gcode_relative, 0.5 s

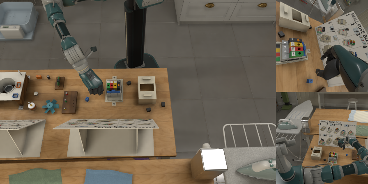R 468 -452 112, 7 -10 -99, 88 48 1, 21, tips 15 22 124, 15 72 126, 6 43 74, -10 41 65, -22 40 58. Base. Camera 1096 -512 1172, -44 21 -87, 38 92 2

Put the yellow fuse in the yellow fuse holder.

G91 G1 X-3.0 Y-83.8 Z-3.2 A-5.8 B-4.4 C-36.1 S20.9
M100 (little) 0.7 -1.0 1.7
